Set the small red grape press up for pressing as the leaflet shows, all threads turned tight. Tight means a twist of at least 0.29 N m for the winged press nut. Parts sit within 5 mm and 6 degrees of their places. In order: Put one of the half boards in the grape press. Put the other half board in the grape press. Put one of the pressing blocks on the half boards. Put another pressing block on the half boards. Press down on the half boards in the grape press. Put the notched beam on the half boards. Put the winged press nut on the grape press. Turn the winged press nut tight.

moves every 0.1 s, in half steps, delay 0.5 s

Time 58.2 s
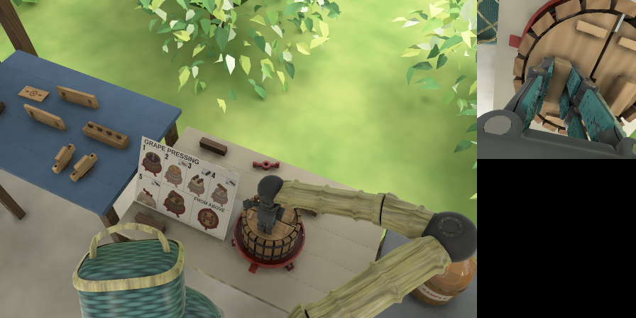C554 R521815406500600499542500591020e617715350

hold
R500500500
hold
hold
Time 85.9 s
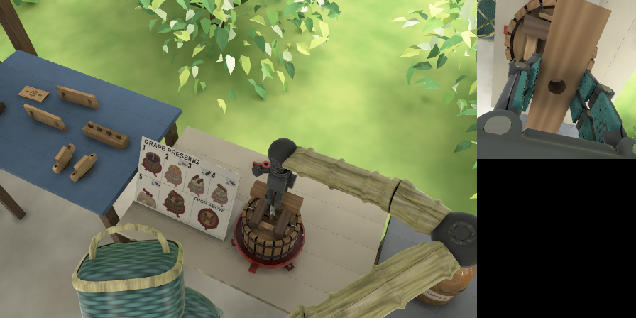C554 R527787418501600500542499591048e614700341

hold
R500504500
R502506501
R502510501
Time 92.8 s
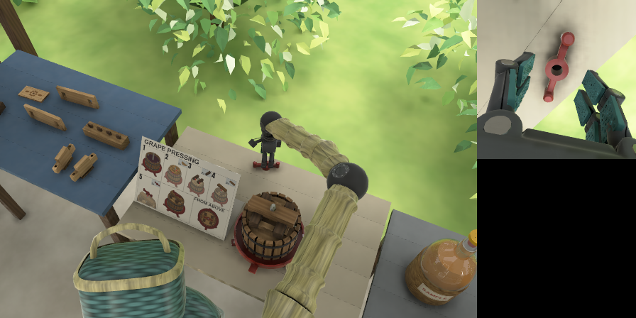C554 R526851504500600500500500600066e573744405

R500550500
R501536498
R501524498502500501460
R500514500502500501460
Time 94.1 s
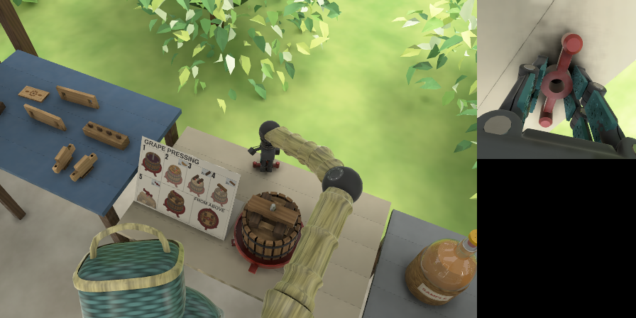C554 R526864504500600500501500600033e571751407

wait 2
R499468491
R500434480
R501406457500502500500
R498396432500504500500
R499396419500506500500
R500400413497508501500
R499406409496508500500
R498406406496508500500
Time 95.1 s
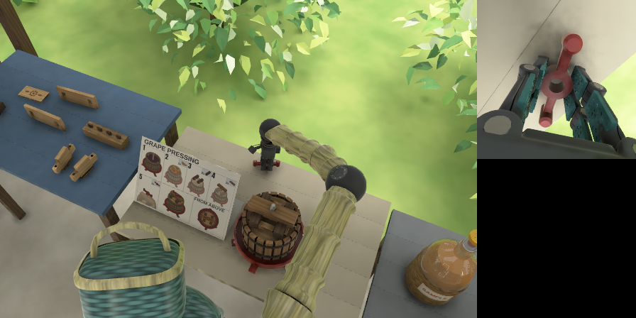C554 R526858502500600501501499600034e574746405

R497408403497508501500
R498410402497508501500
R499414400497508501500
R499416400498506499500
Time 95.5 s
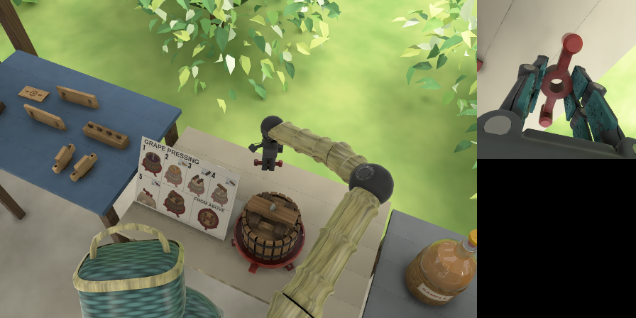C554 R526836486500600502505498600034e586729393

R498418397498506499500
R499420393496506500500
R498426391
R498432391
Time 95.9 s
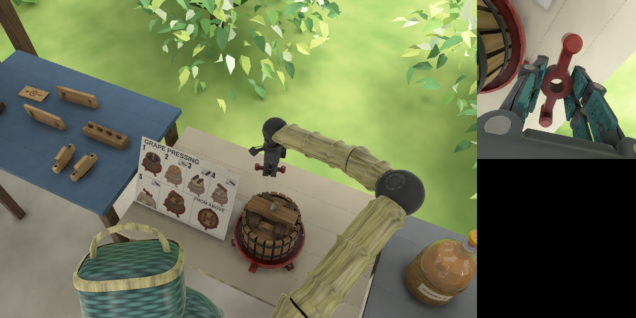C554 R526816465500600501511499599034e597715378

R498450395498500499500
R498472406
R499504436
R499528465
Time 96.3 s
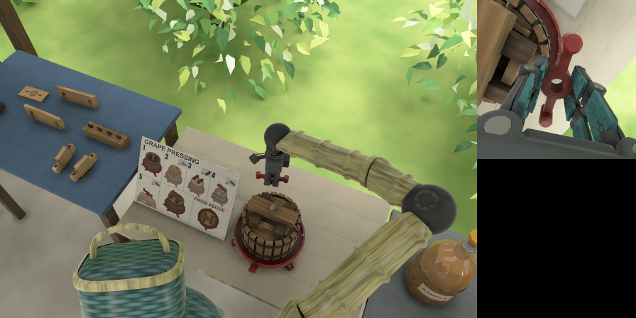C554 R526798443500600501516499599034e606705360

R499526487
hold
hold
hold
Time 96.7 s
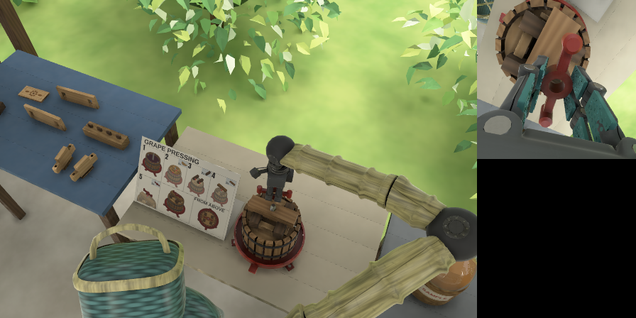C554 R526788419500600501517499599034e615702343

hold
hold
R497500501
R497502501
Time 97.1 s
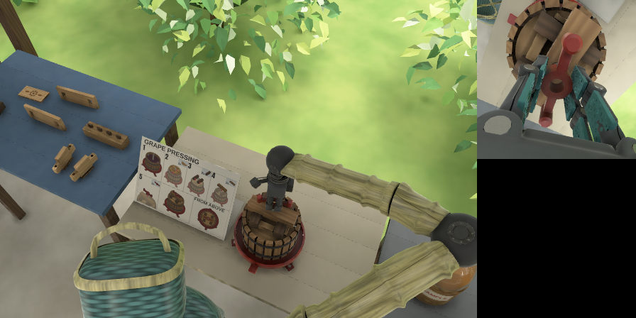C554 R526792417500600500517500599033e616704343

hold
R498500499
hold
hold
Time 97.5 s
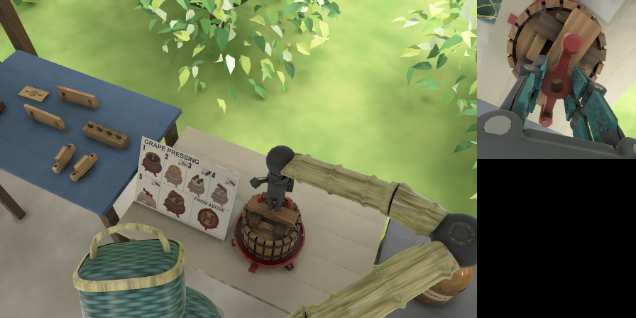C554 R526792417500600500517500599033e616704342

R498502499
R498508499
R498510499
R500510500
R500510500
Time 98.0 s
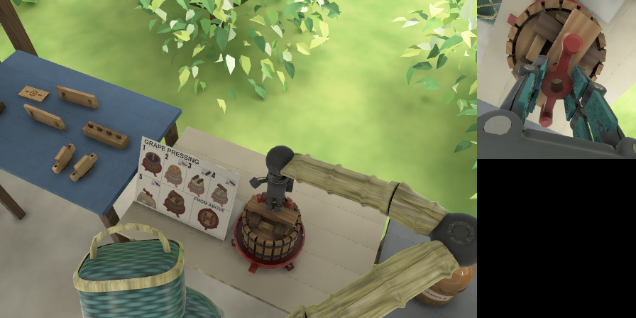C554 R525792417500600500517500599033e615703343

R498512499
R498512499
R498512499
R498500499
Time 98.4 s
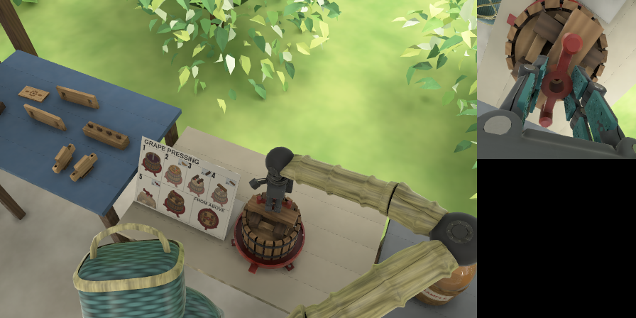C554 R525793417500600500517500599033e615704343

hold
hold
hold
hold
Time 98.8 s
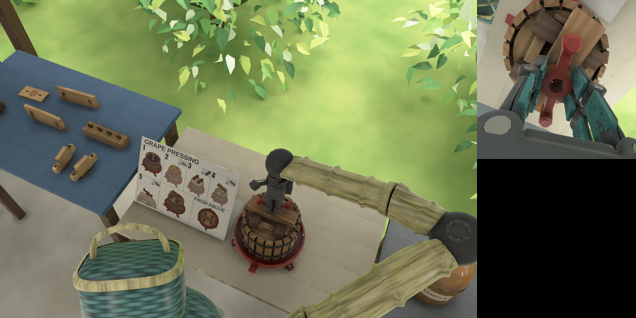C554 R525795417500600500517500599034e615704344

hold
R499500497500532500500
R499500497500564500500
R499502497497584501500
R499502497497596501500
R499502497497602501500
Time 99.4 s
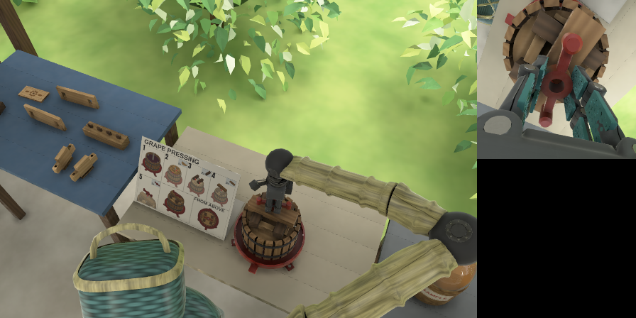C554 R525795417500600500517500599034e615704344

R499502497497604501500e486476498
R499502497497604501500
R499502497499604502500
R499502497499604502500
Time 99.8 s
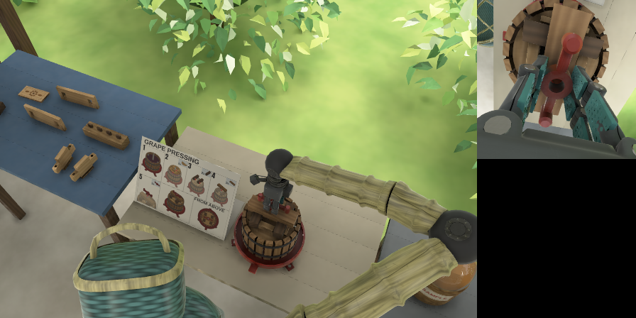C554 R525795417500600500561500579034e613700343

R499502497497604501500
R498502499497604501500e479468498
R498502499499604502500
R498502499499604502500
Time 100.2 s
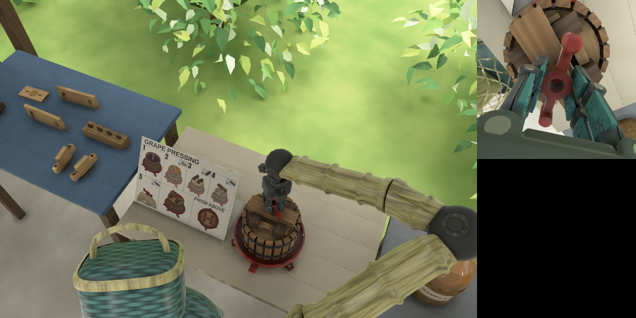C554 R525796417500600500597500523034e610695343

R499502497499602502500
R498502499500590500500
R498504499498574499514
R498502499498544499500
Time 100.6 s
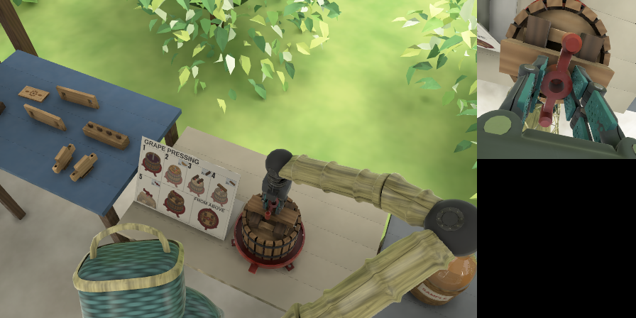C554 R525796417500600500580500440034e604686342

hold
hold
R503500499
R508486501
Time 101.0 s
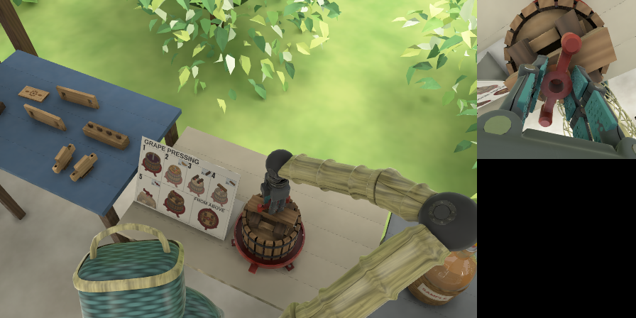C554 R526796417500600501528501404034e599679342

R518472503
R536470507
R551478508500500500478
R549490508
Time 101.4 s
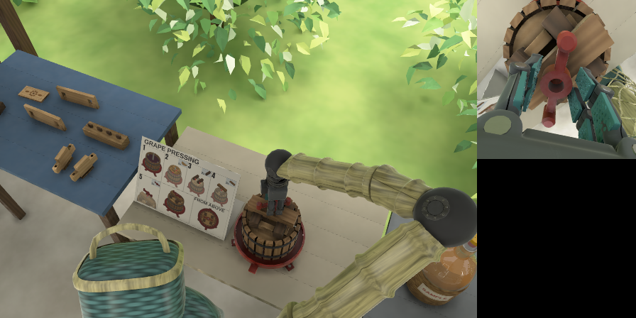C554 R526796416500600500509500400048e596676342

R534498506
R516500504
hold
R498502499
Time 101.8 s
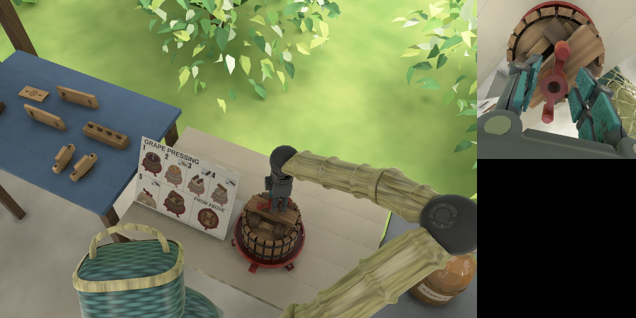C554 R530791417500600500509500400048e599676337

hold
hold
hold
R501506487500496500490
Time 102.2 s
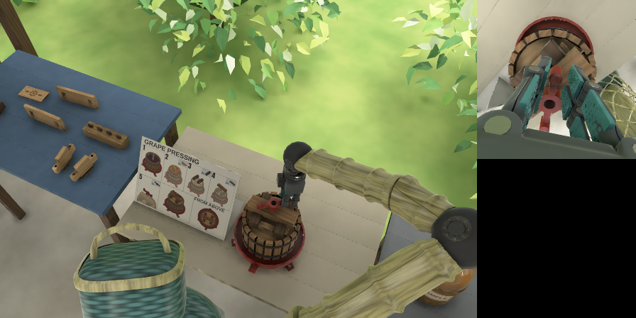C554 R538789419500600500509500400026e603679332

R499510471500492500500e519512482
R489508448500486500500
R470504431500480500500
R443502439500478500500
R422502459500476500500
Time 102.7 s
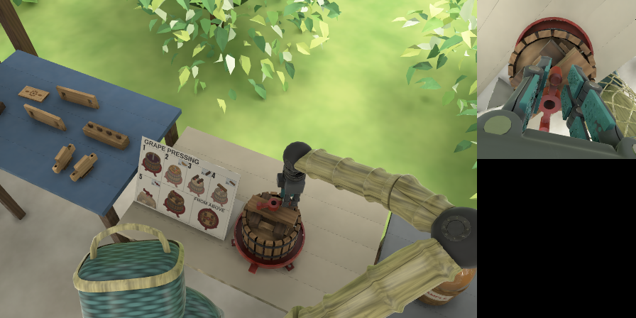C554 R538789418500600500509500400026e603679333

R412504491500476500500
R415504523497476501500
R429502555497476501500
R453502576499474502500
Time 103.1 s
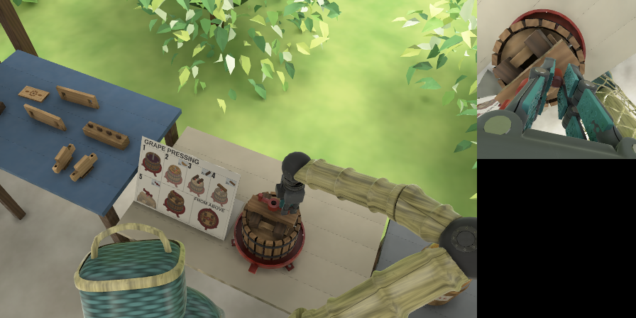C554 R534791407500600501521501402017e606679328

R489504589499474502500e490528561
R524504588501476503500e513540540
R557504570501476503500
R577502543502476501500
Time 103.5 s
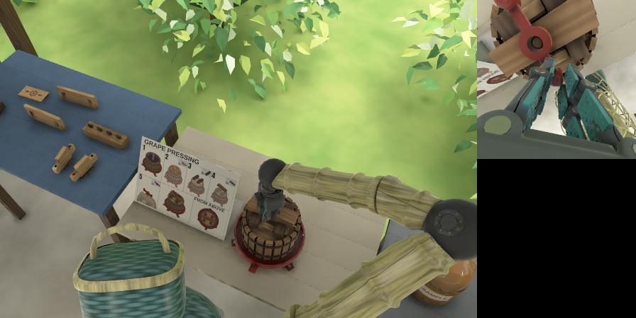C554 R516791408501600500538500408017e594674342

R588502507502476501500
R588502472500476500500
R571504434501476498500
R544502416501476498500
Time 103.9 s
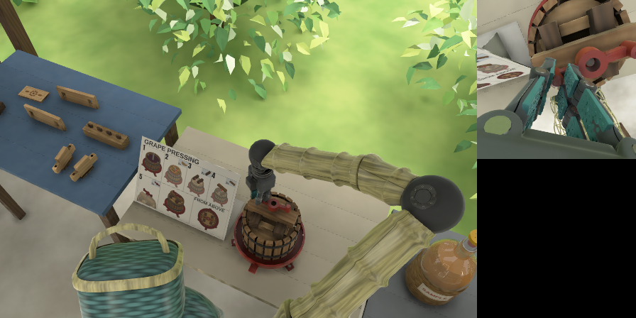C554 R517791426500600499555500416016e595681351

R507502412501474498500
R476502414499474497500
R445504429498476499500
R422504454498476499500e475480529
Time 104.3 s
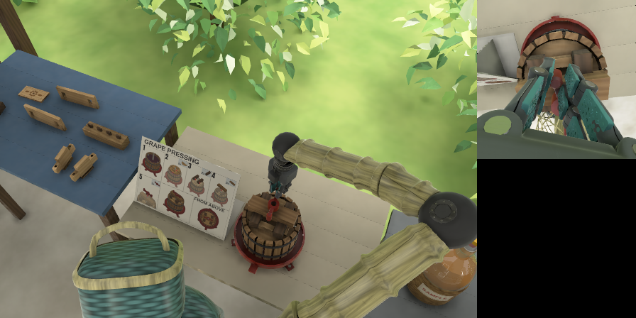C554 R533792427499600500567500426016e605687343

R410504488498476499500e455470561
R412504519498476499500e441468579
R428502552497476501500
R451502575497476501500
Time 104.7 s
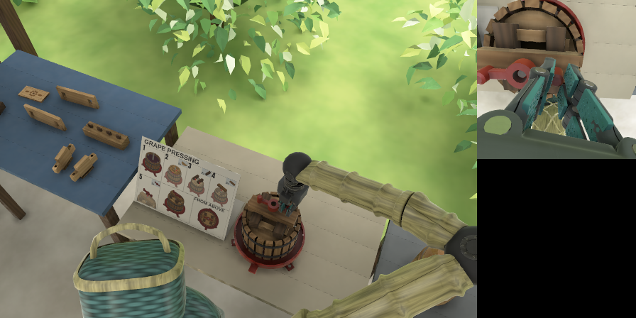C554 R536792409499600501580501440016e615692328

R485502587499476502500
R520504587501476503500
R553504570504476502500
R576502547502476501500
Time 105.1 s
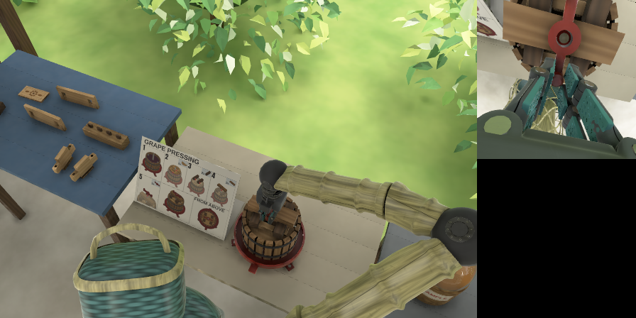C554 R519792406501600501589500455016e606686339

R591504510502476501500
R593504476503476499500
R572502443501476498500
R546502422499474497500
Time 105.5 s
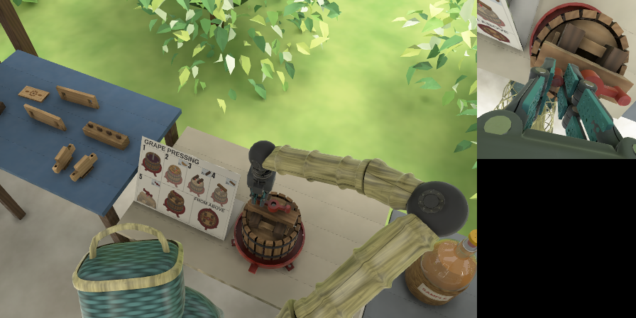C554 R515792423500600499596500472016e599687352

R511502411499474497500
R478502413499476497500e529518456
R448504428498476499500e503498493
R423504450498476499500e478474527
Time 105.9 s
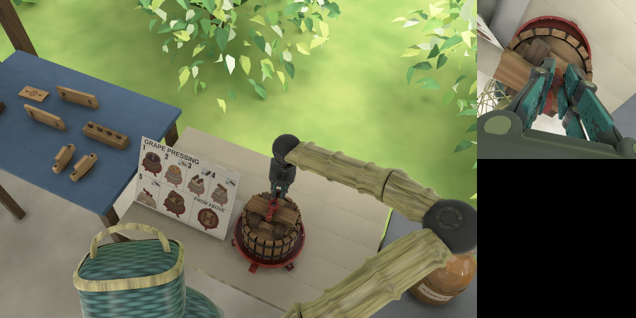C554 R534793426499600501600501493016e613697339

R411504484498476499500e453462560
R409502516498476499500e440462581
R425502549500476500500
R448504572499476502500
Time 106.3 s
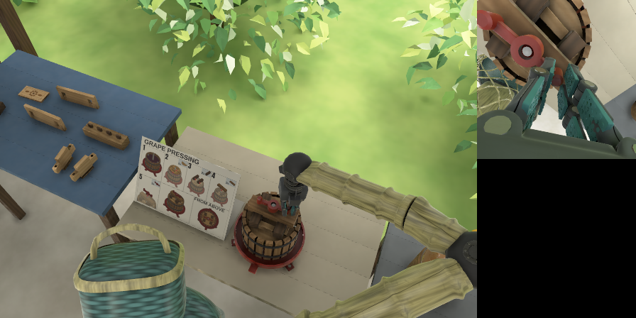C554 R536793410499600501600500509016e620701330

R481502585499476502500
R515502589501476503500
R551504574501476503500
R576504551502476501500
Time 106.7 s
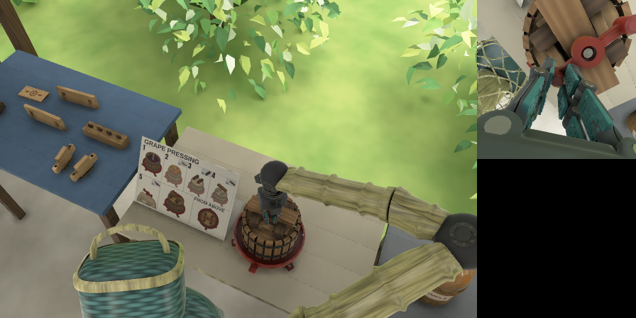C554 R519793406501600500596499527017e611694341

R589504516502476501500
R590502482502474501500
R574502449501476498500
R551502424501476498500
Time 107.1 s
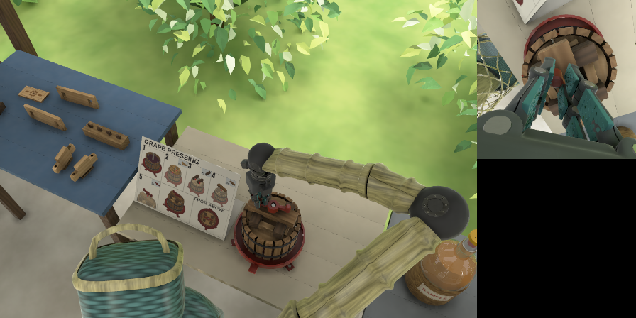C554 R514794423501600499590500544016e603694354

R513504412501476498500
R483502412499476497500
R450504427498476499500
R425504447498476499500e482482527
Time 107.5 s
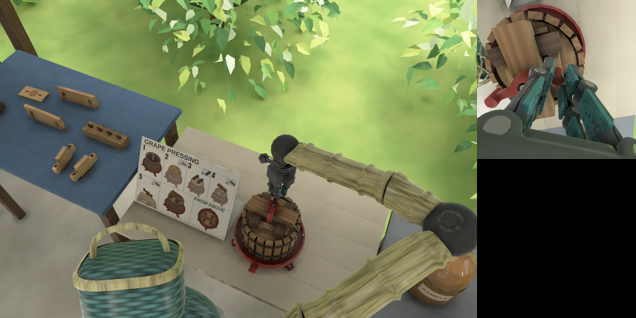C554 R532794427499600500580501560016e613702345

R413502481498476499500e462466560
R410502512498476499500e444460581
R426502543498476499500
R448504561499478502500
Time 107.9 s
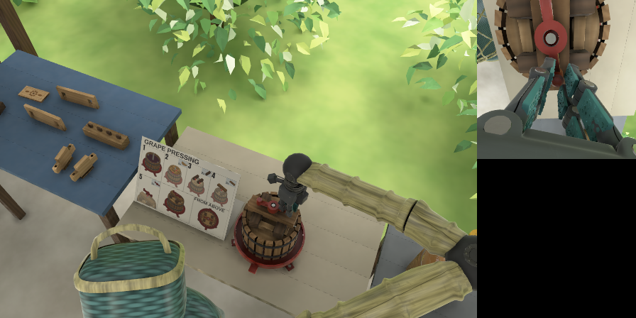C554 R536794410500600501567500574016e622708331

R474502556499484502500
R493502538499490502500
R499502519
R500502506502498501500
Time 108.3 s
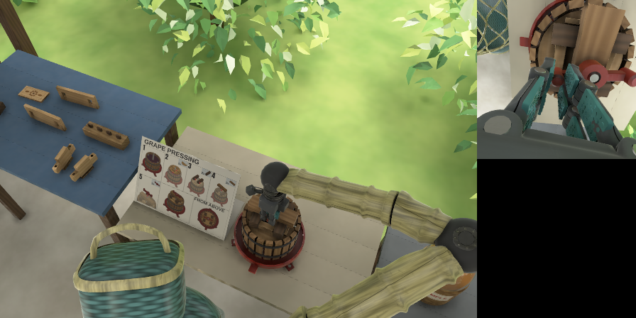C554 R518795407501600500551499586017e611700346

hold
hold
R499502502
R500502506
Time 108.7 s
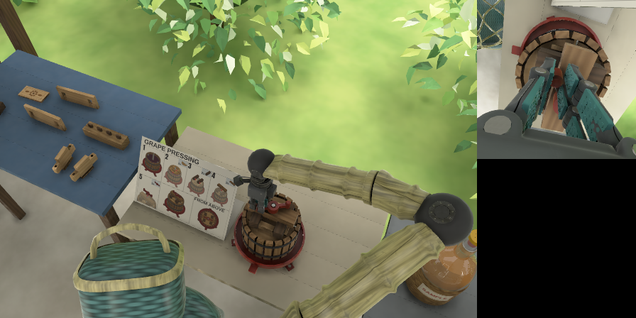C554 R513795416500600499542501591016e607699353

R502502512
R501502513
R502500512
R502500510
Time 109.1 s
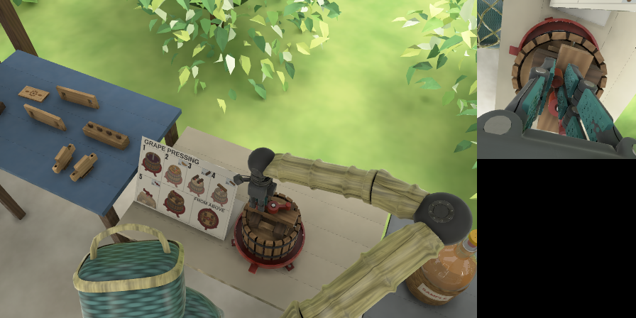C554 R513795417500600500541500591016e607699353

R504502510
R504502510
R504502510
R505502513
